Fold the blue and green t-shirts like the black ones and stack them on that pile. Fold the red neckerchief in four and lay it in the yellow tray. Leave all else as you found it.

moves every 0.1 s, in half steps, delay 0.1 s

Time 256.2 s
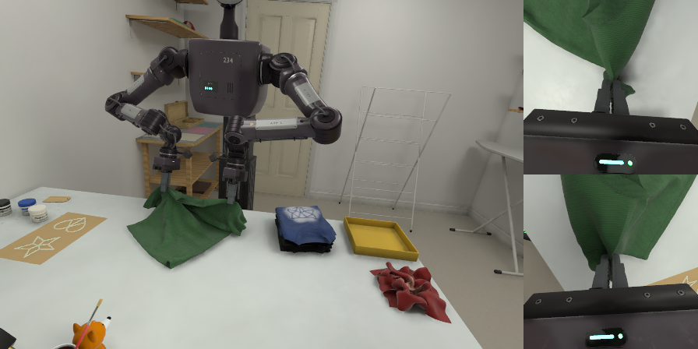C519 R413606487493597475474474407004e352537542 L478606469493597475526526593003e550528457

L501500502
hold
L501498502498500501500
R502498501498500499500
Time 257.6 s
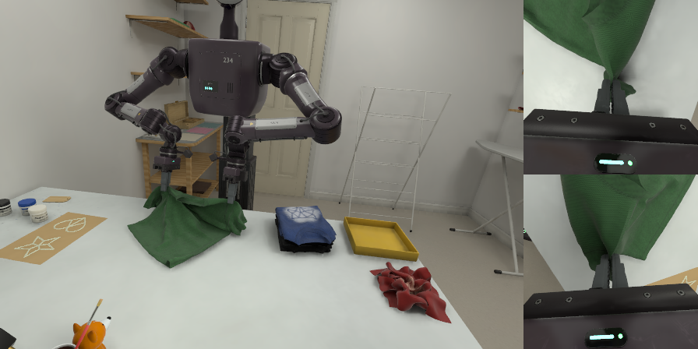C519 R413606487493597475474474407004e352536543 L478606470493597475526526593003e550528456

R504522516502500501500 L502506509e494492492
R505528520 L501508511e494494492
R505532520 L501510511e495496495
R506536522501498498500 L503512511e498500499
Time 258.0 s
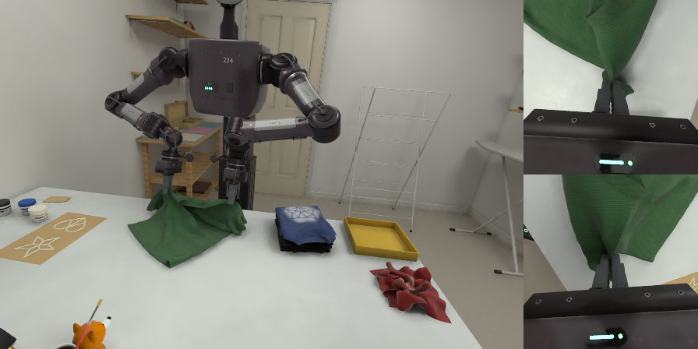C519 R414612491493597476474475407004e350534546 L479608472493597475526526593003e549527455

R506538524502498499500 L503514513
R505538526502500499500 L503514513
R507538527502500499500 L503514513
R506538524 L503512513
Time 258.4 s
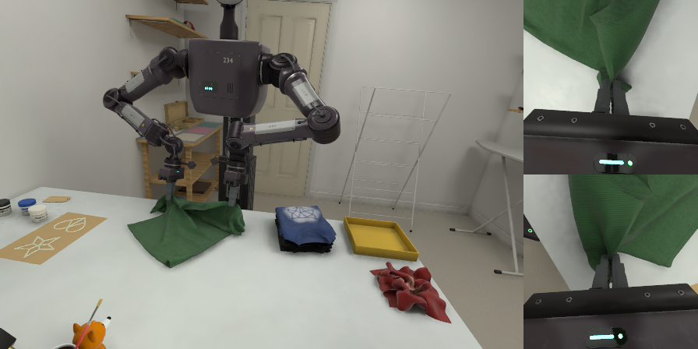C519 R415620496494597478474477406004e348532546 L479611474493597475526526593003e549528455

R506534522 L501512511
R505528520502500501500 L500510508
R504522516502500499500 L500506508
R504514509 L502502507
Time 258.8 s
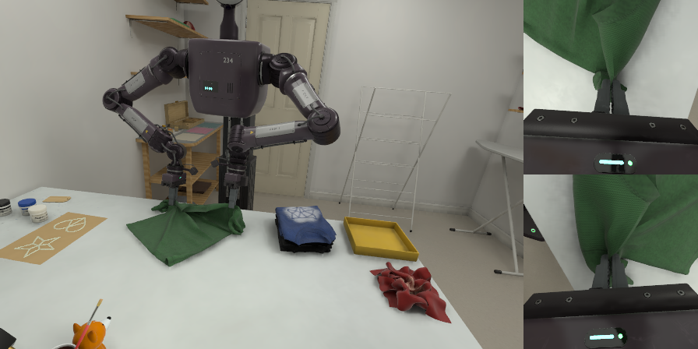C519 R416627500494598480474479406004e348532546 L479614476493597475526526593003e549529456

hold
hold
R501498502
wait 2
R501500504
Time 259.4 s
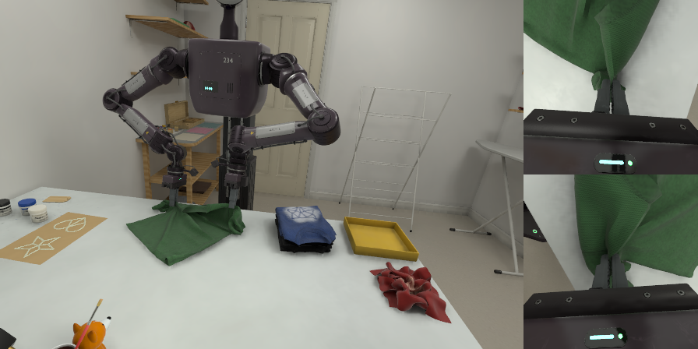C519 R416629501495598480474479406004e349532546 L479614476493597475526526593003e549529456

hold
hold
R501498502
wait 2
R499500502500500500536
hold
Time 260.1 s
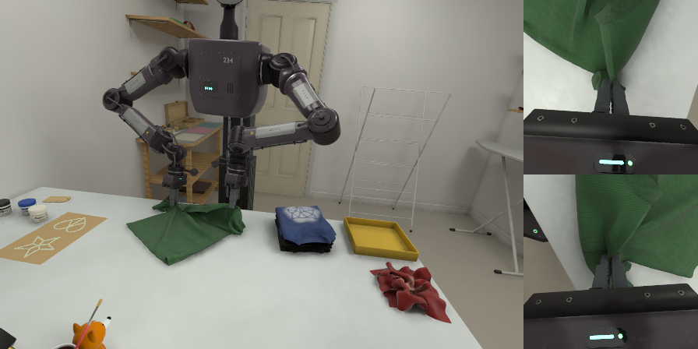C519 R416628501495598480474479406004e348532546 L479614476493597475526526593003e549529456

hold
hold
hold
hold
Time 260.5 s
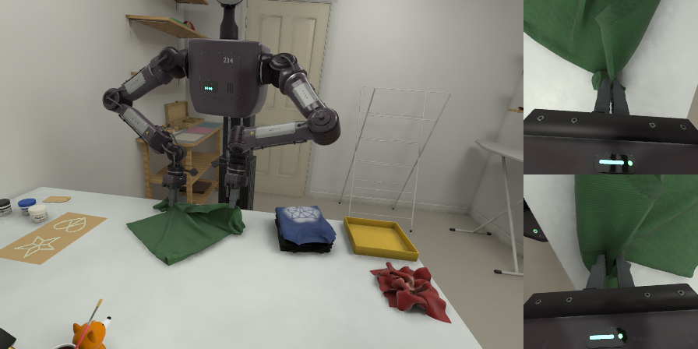C519 R416629501495598480474479406022e348532546 L479614476493597475526526593003e549529456

hold
hold
hold
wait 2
R501496502
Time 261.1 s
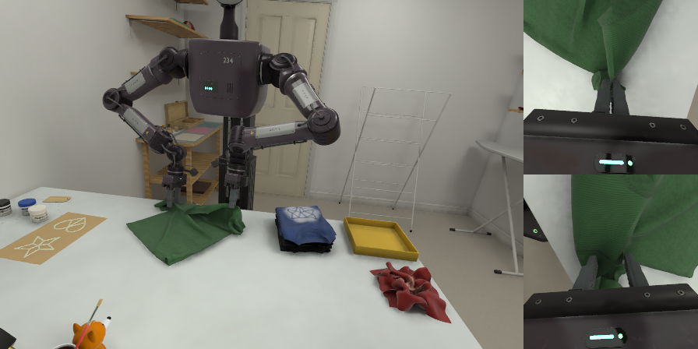C519 R416629501495598480474479406040e348532546 L479614476493597475526526593003e549529456

R499484504500504500500
R497472503502508499500
R495468505505512497500
R492472508505514495500
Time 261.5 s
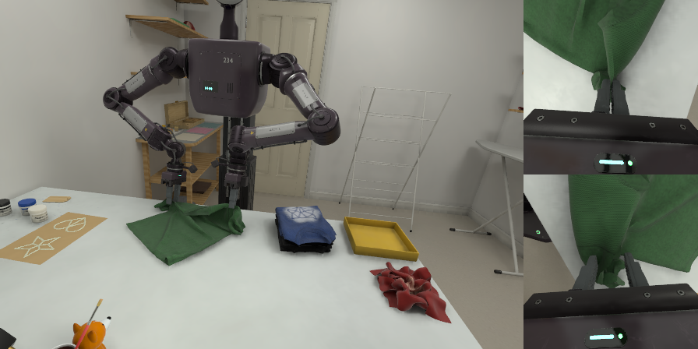C519 R415624501495598482470481407040e348531548 L479614476493597475526526593003e549529456

R487484509505516495500
R485494508505516497500
R485498508505516497500
R487498509505516497500
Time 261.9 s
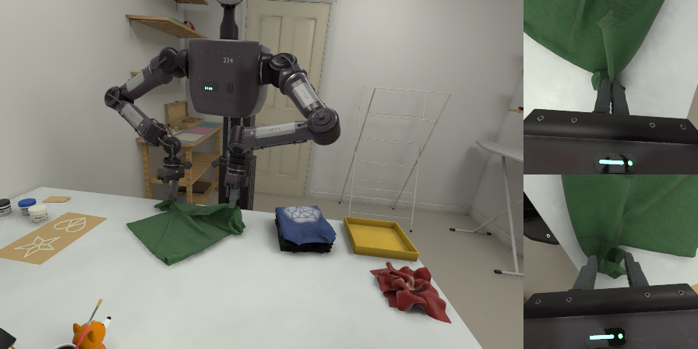C519 R412621503496599486457486411040e348530551 L479614476493597475526526593003e549529456

R487500509505514497500
R490500508505510497500
R495500505
hold
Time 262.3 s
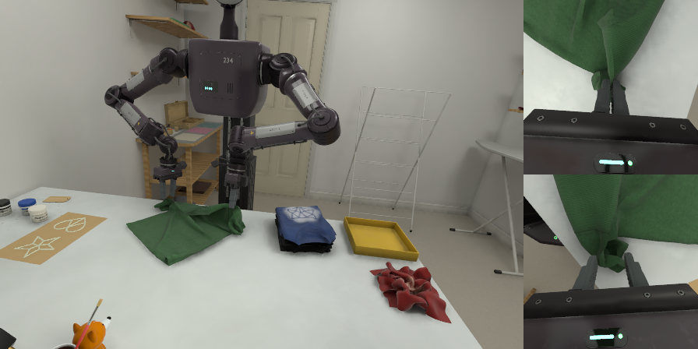C519 R410621504497599490450490414040e347530552 L479614476493597475526526593003e549529456

R499500502
hold
R501500502500500500492
R506502508502500501500
R511504511504498499500
R511510511504496499500
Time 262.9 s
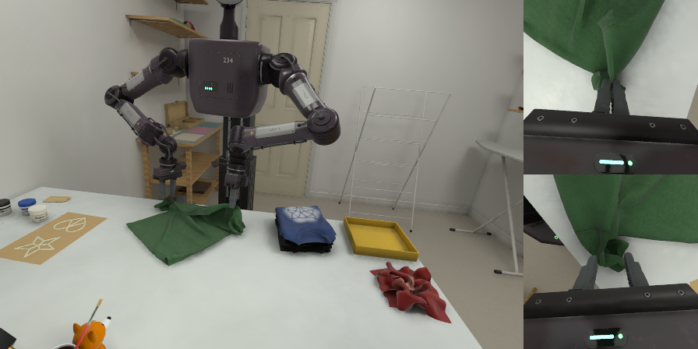C519 R410621505497600491450490414036e348530552 L479614476493597475526526593003e549529456

R508514508504496499500
R505518505
R501522502500498500500
R501522502
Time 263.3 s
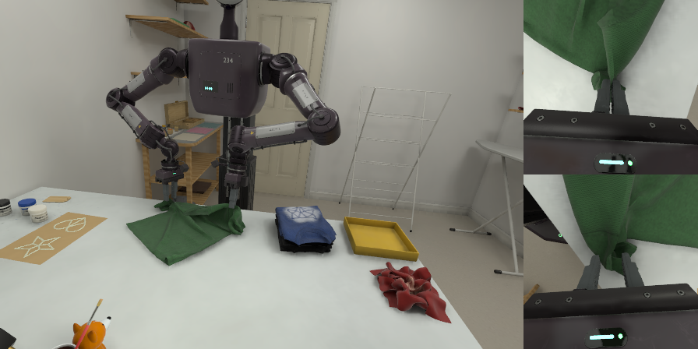C519 R412625506498600494452493412032e349533551 L479614476493597475526526593003e549529456

R499518502
R499510502
hold
hold
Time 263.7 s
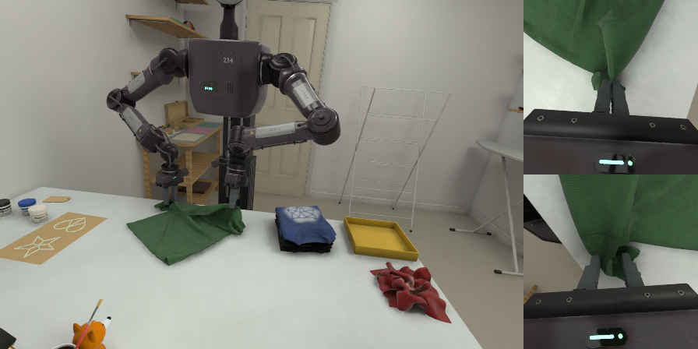C519 R411629506498600493453493412032e349533551 L479614476493597475526526593003e549529456

hold
R502500501500500500492
R502502501500500500490
R502504501500500500490
hold
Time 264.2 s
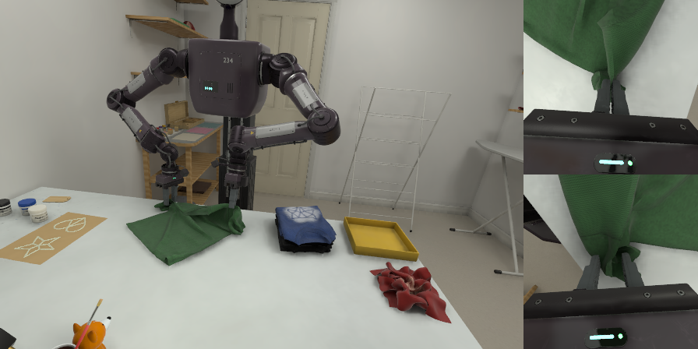C519 R411629506498600494453493412032e349533551 L479614476493597475526526593003e549529456

hold
hold
hold
R500500500
R500500500500500500490
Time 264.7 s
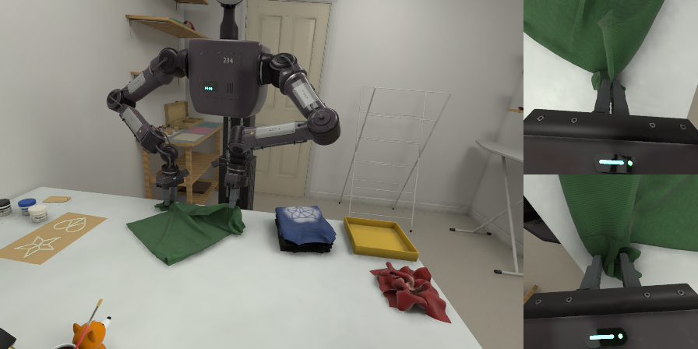C519 R411629506498600494453494412022e350533551 L479614476493597475526526593003e549529456

R502498501500500500490
R501498502500500500494
R501500502498500499494
R501500502500500500494
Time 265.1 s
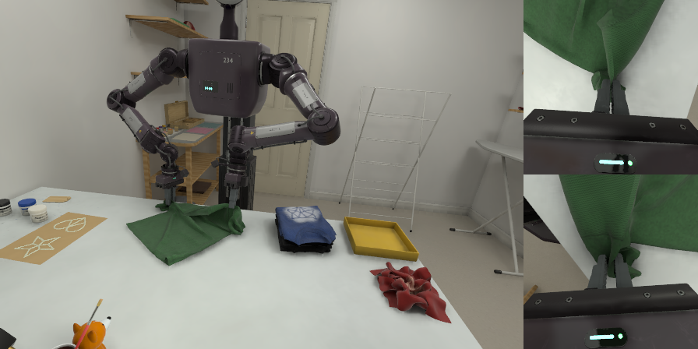C519 R411629506498600494453494412012e350533551 L479614476493597475526526593003e549529456

R501500502500500500495
hold
hold
hold
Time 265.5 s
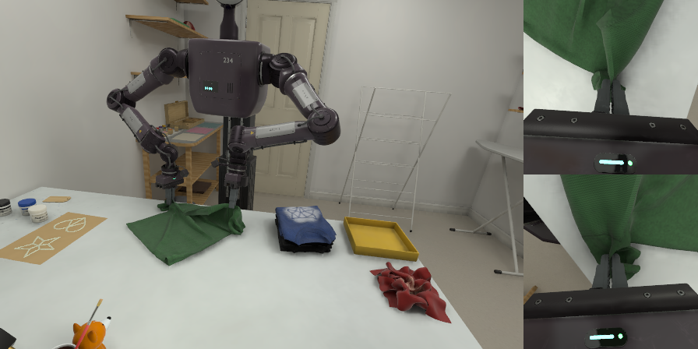C519 R412629506498600493453493412003e349533551 L479614476493597475526526593003e549529456

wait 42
R501484498498498501500 L501492496
R500470494495496503500 L500482492498500501500
R496462491493494504500 L498476491496500501500
R496458491491494504500 L499472489494498500500
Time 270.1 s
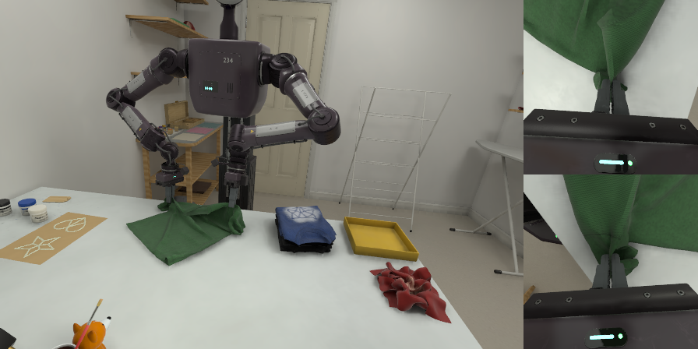C519 R411626505498600491454491412003e349532551 L479612475492596474526527593003e550528456

R497454487491494504500 L497468487494498500500e484488481
R496450482490492506500 L498466485493500502500e478472473
R495448480488492505500 L499464481493500502500e475466468
R494446478488492505500 L498464483494500500500e472468467
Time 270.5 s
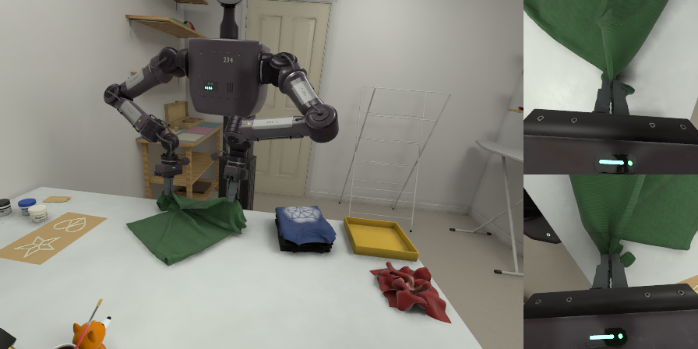C519 R410615502495598483460482410003e346527552 L478604472491595470525532592003e545524451

R494444476488492505500 L497462481494500500500e464454463
R495444472488492505500 L497460481491500502500e456438457
R494446469486492506500 L498460479491500502500e455430461
R494448467486494506500 L496460478491500502500e457430468
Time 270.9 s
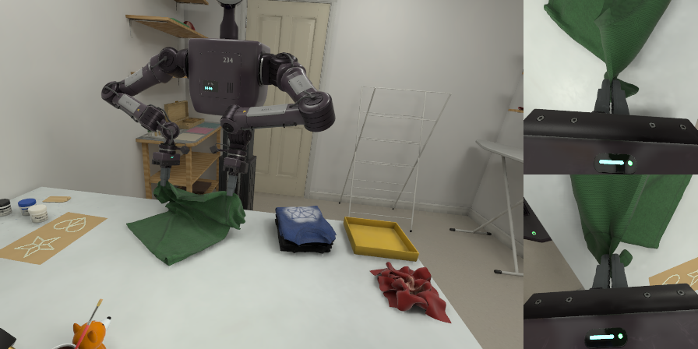C519 R409604496493597475466474410003e345526551 L477597468490593465525536590003e539515445

R494452463486496506500 L496460478491500502500e463434475
R494454461486496506500e509518465 L498462479489500501500e465440482
R496464468488496505500e504504454 L500470485491500502500e474454489
R499472473490496506500e494486440 L499476487493500502500e485464494
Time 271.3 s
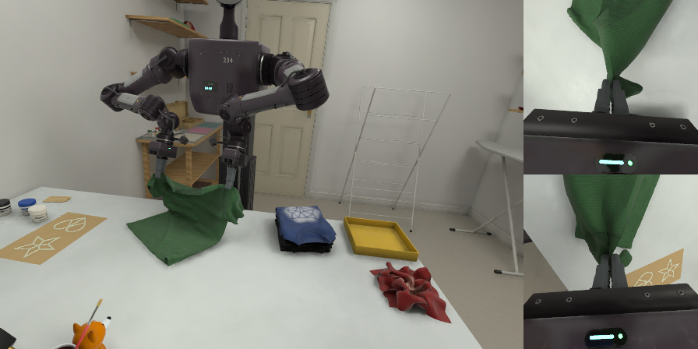C519 R407591487490592463471461412003e346528543 L476587462488590458524543587003e529498439

R498476477493498504500e485462427 L499478489e489470495
R497474474493498504500e480448420 L499478489494500500500e486464496
R494470469490498506500e485444425 L497476487493500502500e480456497
R494470469490496506500e492450440 L497476487493498502500e484456498
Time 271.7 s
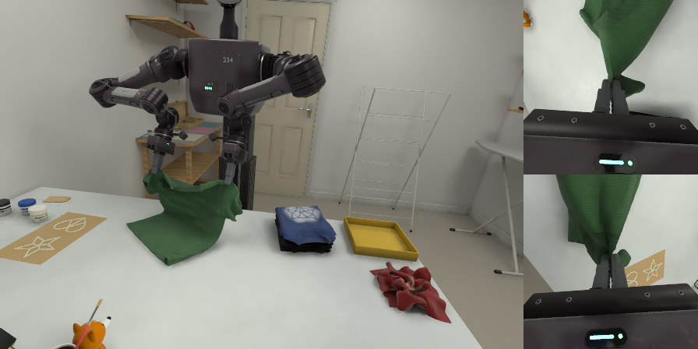C519 R406586481488589457475455414003e343518527 L476583459487588455524547585003e525490438

R495474472493496504500e496464462 L499478489494500500500e490464499
R498484483495498503500e499482481 L500484494496500501500e496478501
R502492494e500494492 Le502490501
Re501500498
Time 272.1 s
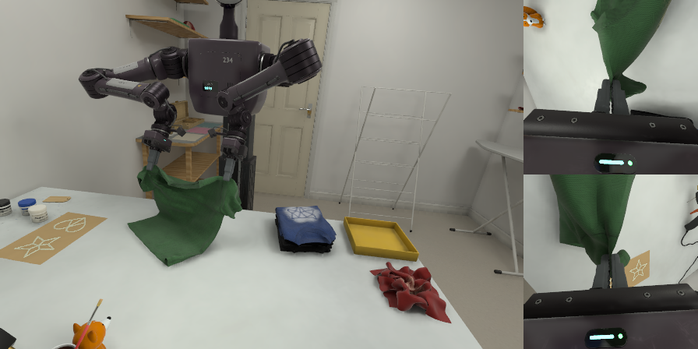C519 R405582476487587452477450416003e343513522 L475579456487587452523550584003e523485438

hold
hold
hold
hold
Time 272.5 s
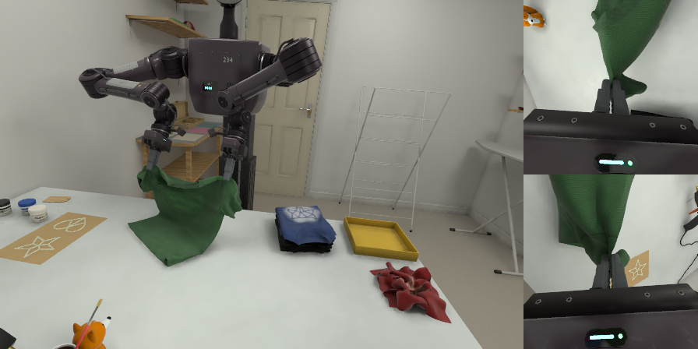C519 R405582476487587452477450416003e343513522 L475579456487587452523550584003e523485438

R504498501e501494488
Re499490487
hold
hold
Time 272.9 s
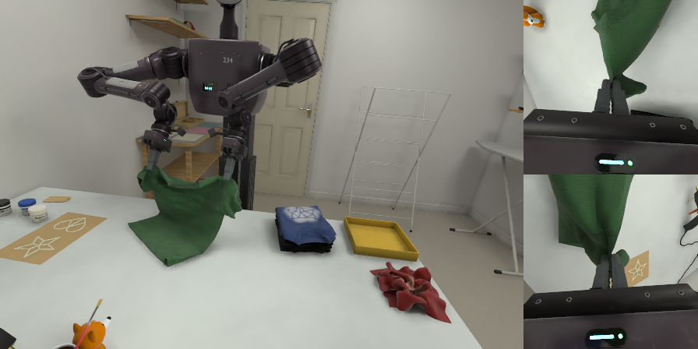C519 R405582475487587452477450416003e343512520 L475579456487587452523550584003e523485438

hold
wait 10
R499490489498500499500e496484501 L498492491498500501500e510478503
R496482478494500498500e491470502 L496484478497500503500e516458502
R493478473494500498500e489472509 L493478471495500505500e529462508
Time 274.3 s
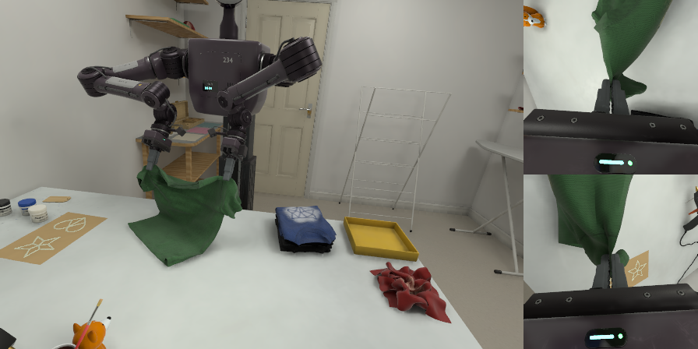C519 R405580473487586451477449417003e342509520 L475578454486586451523551583003e524480439

R492476469494500498500e489480516 L492476469495502505500e540476507
R491474464492498500500e490482520 L492472467495502505500
R492472462492498500500 L492470462494500507500
R490470460492500498500 L490470460492500506500
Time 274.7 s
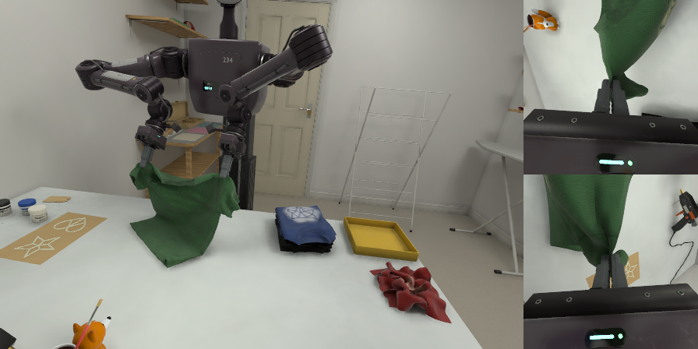C519 R402576466488584447478445419003e340505524 L473573447483584448522555581003e533476440

R489466458490500497500 L489468456492502506500e548494513
R487464455490498499500 L489466456492502506500e554498515
R488462453490498499500 L490462454492500506500
R487460451488498499500 L488460451492500508500
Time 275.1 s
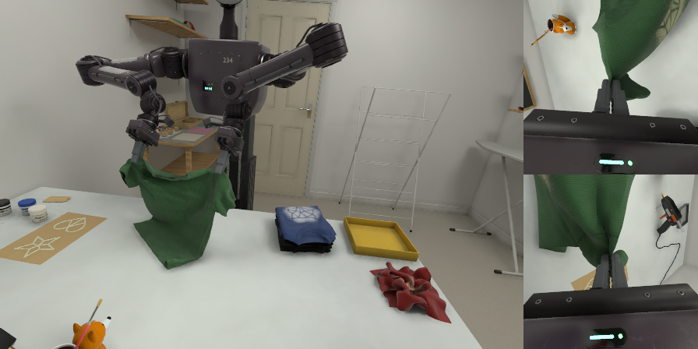C519 R400569457489581442477441423003e338502526 L470567438479580444520559578003e541474443

R487460451488500499500 L487458449492502508500
R487454449490500499500 L487454449490500506500
R487450449489500501500 L487452449491500504500
R487446449489500501500 L487446449489500503500e513480512
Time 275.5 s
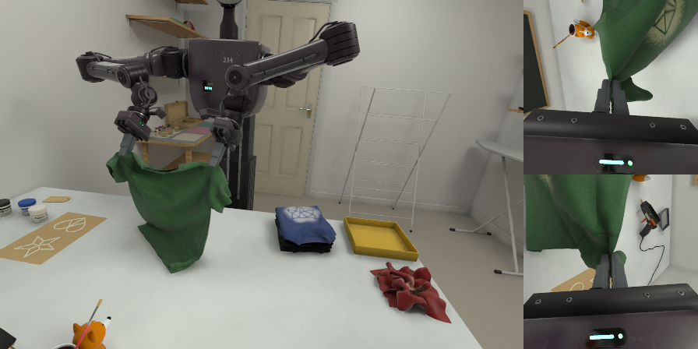C519 R397560446490576436477435427003e338500527 L468558426475576440517565574003e549472446

R487440451489500503500 L488440451489500503500e509474513
R486438453489500503500 L488436451489500503500
R486438453489500503500 L488438451489498503500
R488442451491500504500 L488444451491498504500
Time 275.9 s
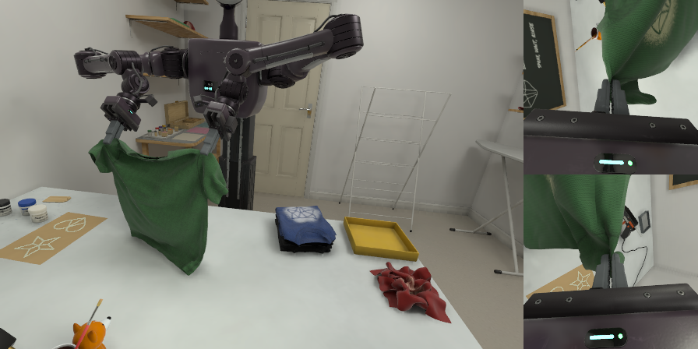C519 R393548434489570430478429433003e338497524 L464545414474570434516571569003e551467449

R488448451491502504500 L487448451491500504500
R487456451489502503500 L487456449489500503500
R487466451489500503500 L488466451489500503500
R487478451491500502500 L488480451491500504500e492496498
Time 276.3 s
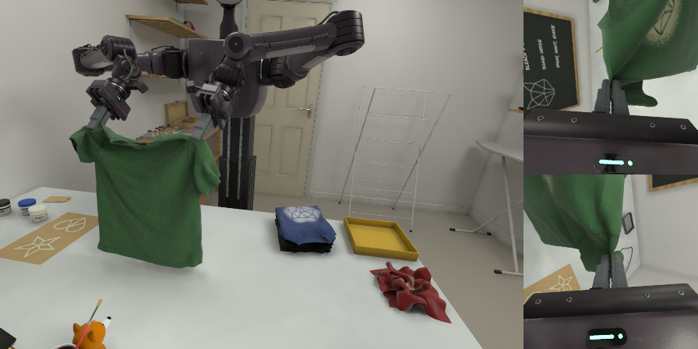C519 R389536421487564424480423439003e339495519 L461533401472564428514576563003e552466450

R487488451491500502500 L487488451491500504500e489498495
R488496451 L487494451493500502500e486508490
R488498453496500501500 L488498453496500501500
R488498453496500501500 L488498453496500501500
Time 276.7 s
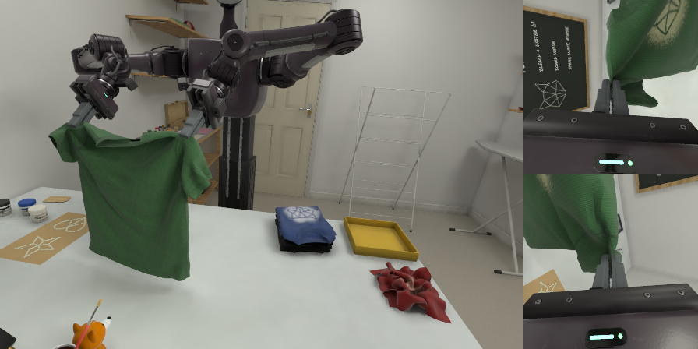C519 R387534411486560422480421442003e340496517 L458531391472560425512579559003e550465449

R489498458496500501500 L489498458
R490496460496500501500 L490498460496500501500
R490496462496500501500 L492496462495500503500
R492498467 L492498467
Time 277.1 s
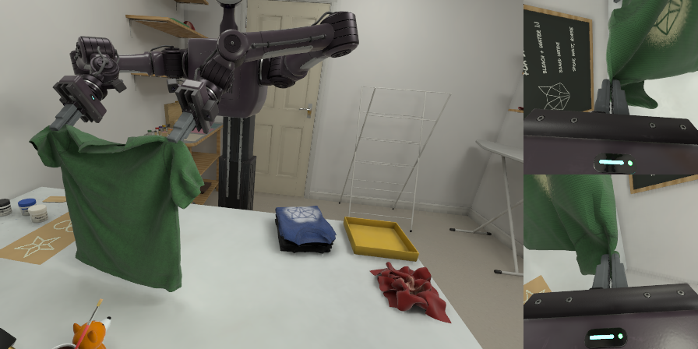C519 R383534399486558420481419445003e343497512 L455531379471558424512581557003e547468447

R493498471498500501500 L491498471498500501500
R496498484 L496498484
L501498498
hold
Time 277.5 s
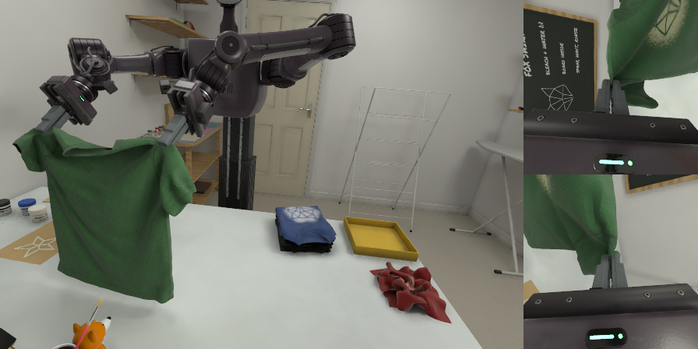C519 R382534393485557419482418445003e344497510 L453531374471557423511582556003e545469446

R503496505
hold
hold
hold
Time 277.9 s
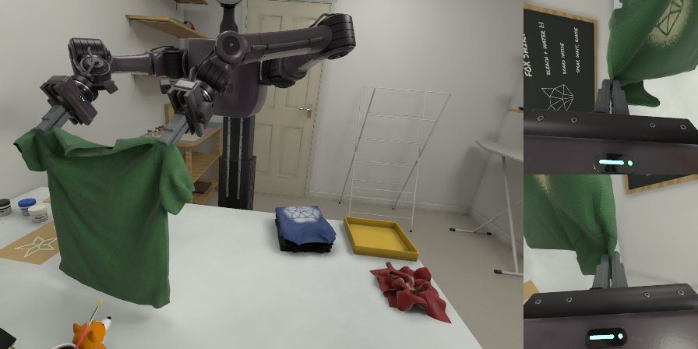C519 R382534394485557419482418446003e344497510 L454531374471557423511582556003e545469446

hold
hold
hold
hold
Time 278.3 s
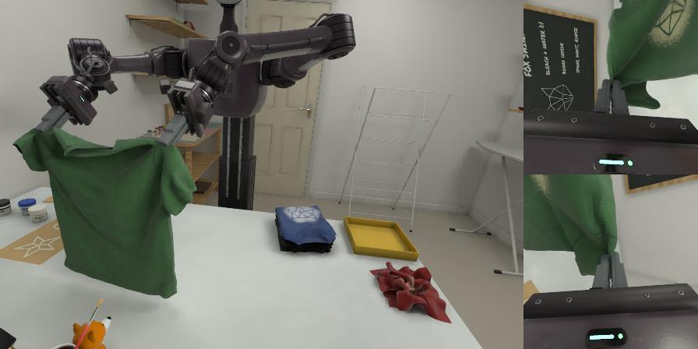C519 R382534394485557419482418445003e344497510 L453531374471557423511582556003e545469446

hold
hold
hold
hold
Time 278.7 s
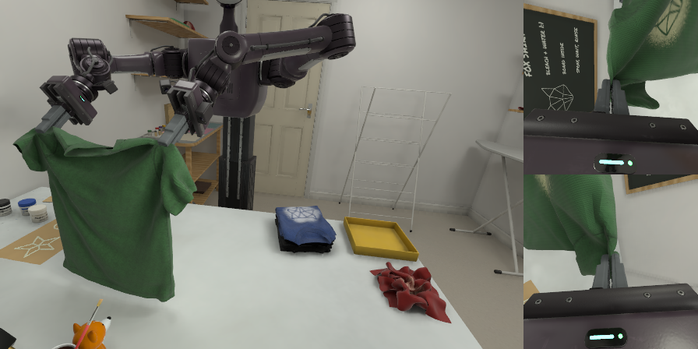C519 R382534394485557419482418445003e344497510 L454531374471557423511582556003e545469446

R504508509 L504508509500500500500e494498498
R506518516502500499500 L505518518502500499500
R507522521504500499500 L506522522504500499500
R508524523504500499500e499500502 L508526523504500499500
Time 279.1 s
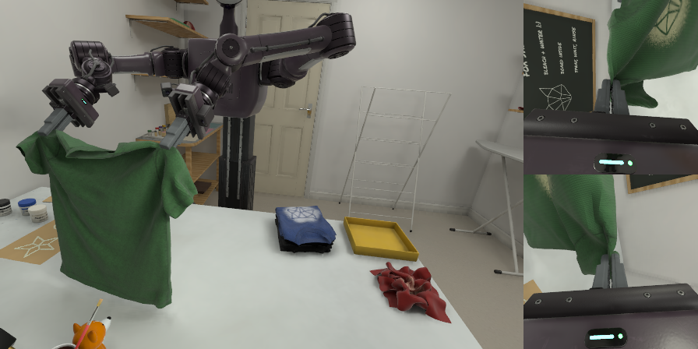C519 R383536395486558420481419445003e343498511 L454533376471558424512581557003e545468446

R508526523504500499500 L510528524504500499500
R510526524504500499500 L510528525504500499500
R509530527507500498500 L509530527505500497500
R509530529507500498500 L511532530507500498500
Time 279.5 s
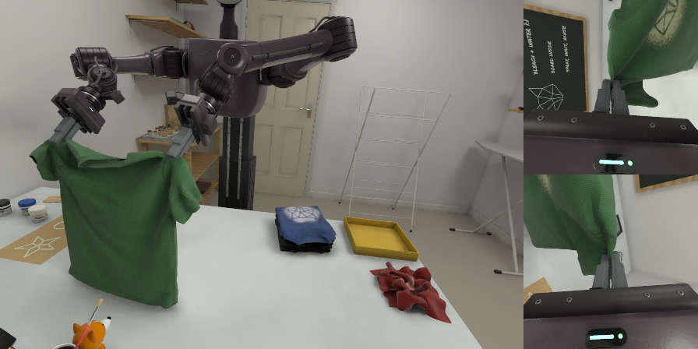C519 R384542400486561422480421442003e343499512 L456540381472561426512579560003e546470446

R510530532504500499500 L510532532507500498500
R511532534504500499500 L509532534504500499500
R511532534504500499500 L511532536504500499500e499506498
R511534536506500500500 L512534539505500497500
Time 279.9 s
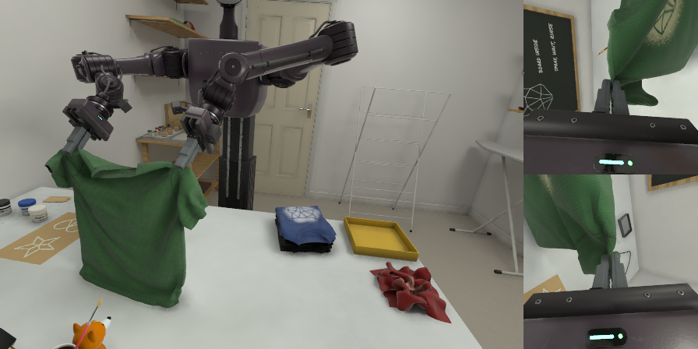C519 R386551407487565425479424438003e342501516 L458548388473565429514575564003e547473445

R512534539506500500500 L512534541505500497500
R512536541504500499500 L512536541505500497500
R512536541504500499500 L513538543505500497500
R513536543506500500500 L515538545505500497500
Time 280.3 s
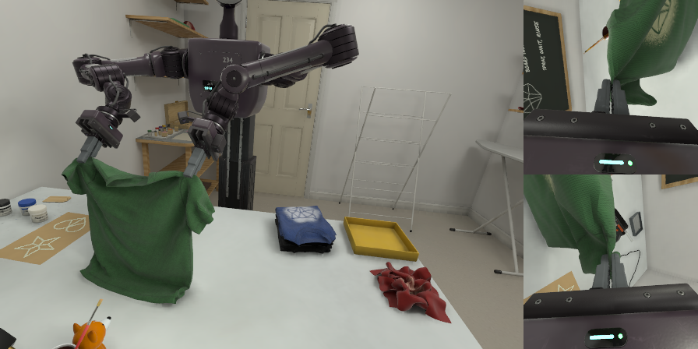C519 R388558414487568427479427435003e341503518 L460555395474568432515573567003e548475445

R515536545506500500500 L514538547505500497500e499512498
R514536547506500500500 L514538547505500497500e495510496
R513536549506500500500 L513538549507500498500e499516498
R513538549506500500500 L515538550507500498500e499514498
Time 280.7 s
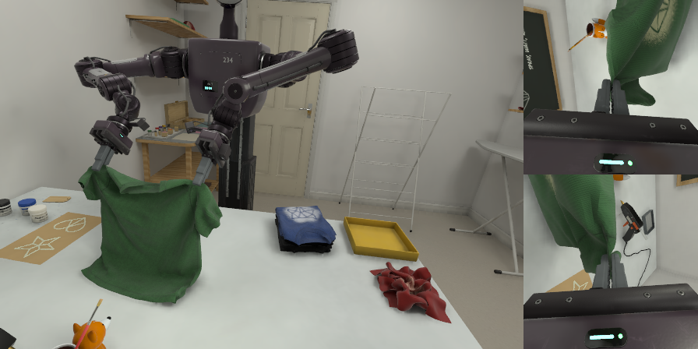C519 R391567425488572431479430431003e340505523 L463565407475572435517569570003e548479445

R513538549506500500500 L515538552505500497500
R515538550506500500500 L514540554505500497500
R515538550506500500500 L515540552507500498500
R515540552506500500500e499504510 L517540552507500498500
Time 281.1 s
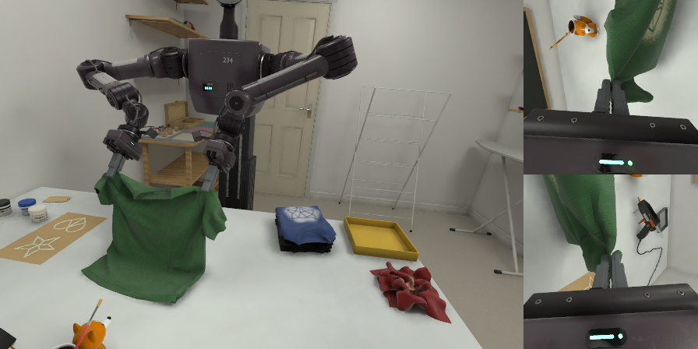C519 R394575435488574434478433429003e339507526 L466573416477574437518566573003e547482444

R515540552506500500500 L517540552507500498500
R515538550506500500500 L515540552505500497500e486520496
R515540552507500498500 L514542554505498495500e479524492
R515540550506500500500e499510510 L515542552507498496500e483526493
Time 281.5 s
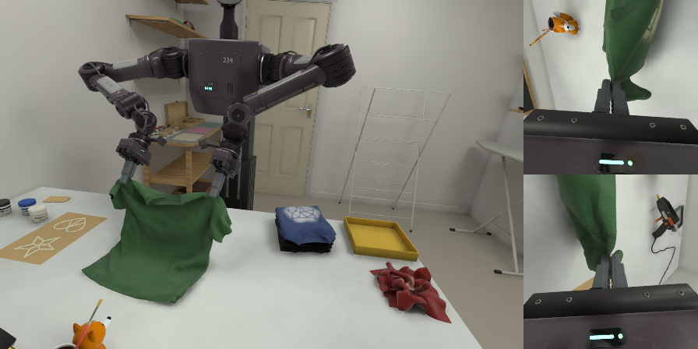C519 R398585447488578439478438425003e339507530 L470583429479578441519562576003e545488443

R515540552508500500500e500518506 L515542552507500498500e485526494
R515540552508500500500e500516506 L517540552507500496500e486530496
R514536547506502500500 L515536550507500496500
R515538550506500500500 L515540550505500495500
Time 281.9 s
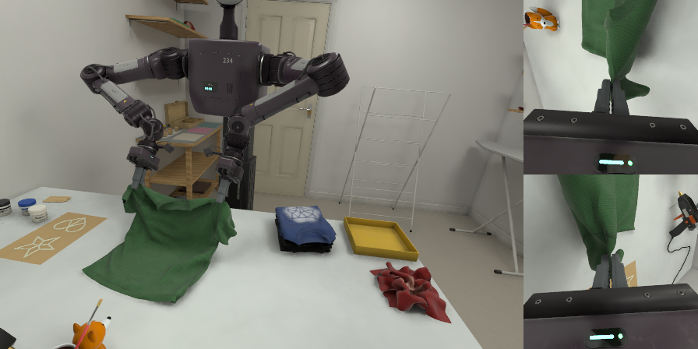C519 R401594458488581443477442422003e339510532 L473593440481582446521557579003e542495442

R515538550506500500500 L515540550505500497500
R514536547506500500500 L513538549507500498500
R514536547506500500500 L513536549507500496500e482530499
R513536545506500502500 L514536547505500495500
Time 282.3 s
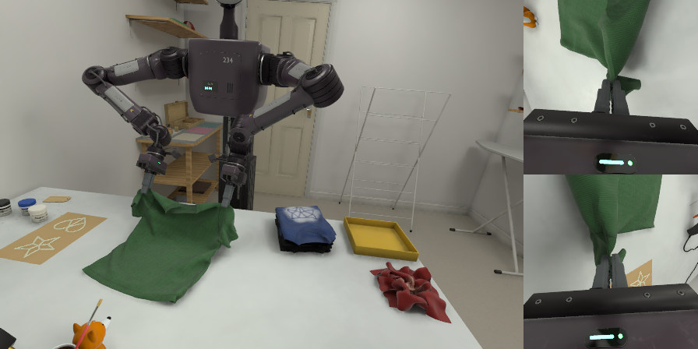C519 R403601467488584447477446419003e340512532 L475601450483584449522554581003e540500442

R513534545506500502500e506510485 L515534545505498497500
R513532545506500500500e507508483 L515534544505498497500
R512532541506500500500 L513532543505500497500
R514532541506500500500 L512532541505500497500
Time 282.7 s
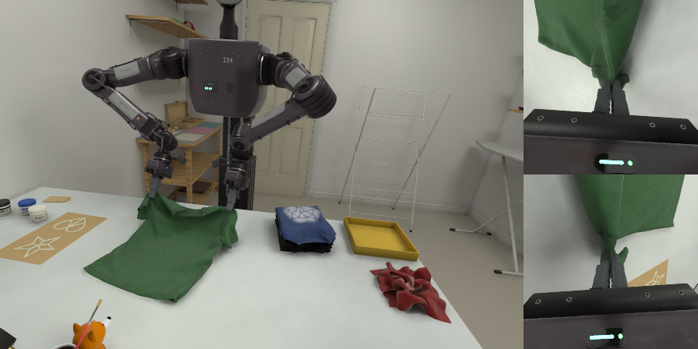C519 R406610478488587452477450416003e341515529 L479610461486587452523550584003e536509442

R514530541506500500500 L512532539505500497500
R512530539 L510530538505500497500
R509528536504500501500 L511528536504500499500
R510526532504500499500e509522505 L512526532504500499500
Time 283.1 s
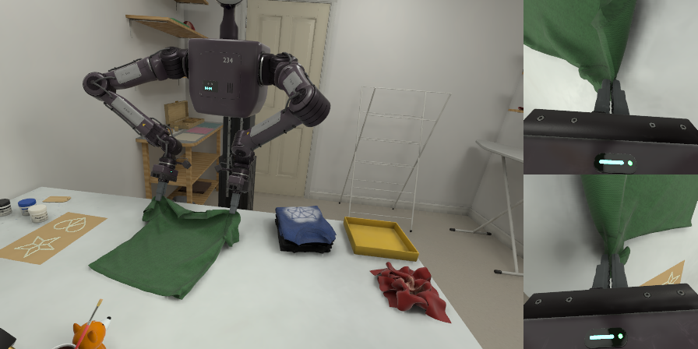C519 R409617486488589455477454415003e343518525 L481617469488589455523546586003e532515443

R510524532e508526515 L511524530
R510524532502500499500e510528515 L510524532504500499500
R511522530e508524515 L509524529
R510520525502500501500e508522515 L510522525
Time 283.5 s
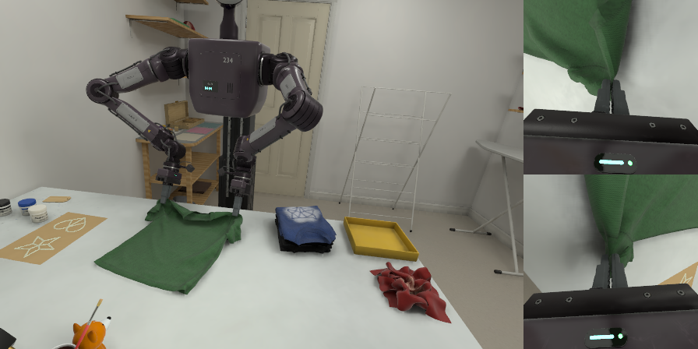C519 R411623492488590457476456413003e345524528 L483623476489590458524544587003e527518444

R508518523504500501500e506518514 L508520523504500499500
R509516521502500499500e506516510 L509518521
R506508514e503508505 L505510514
Re501502502
